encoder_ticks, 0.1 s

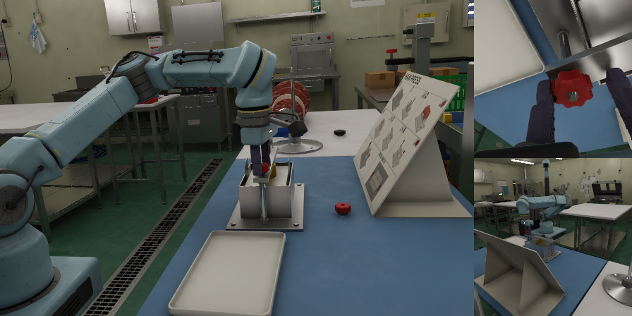R joints 19 66 -95 103 31 108 125, 246 -447 133, 0 0 -100, 98 -22 0, 45. Torso joints 482. Camera -492 -551 364, 95 19 -27, 17 -98 -8
2265,2793,966,3225,2398,3276,3469,45,482

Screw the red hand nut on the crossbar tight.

2269,2783,974,3228,2397,3261,3439,45,482
